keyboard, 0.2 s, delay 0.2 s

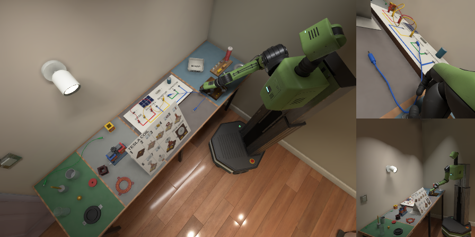R 229 1206 803, -7 100 -1, -98 -6 19, 11, tips 18 28 107, 17 66 108, 6 43 72, -10 42 64. Base. Camera 1238, 1 90 44, 100 -1 0

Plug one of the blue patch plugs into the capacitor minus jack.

> a8 r3 s1 k1 e1 z2 index 0 -2 0
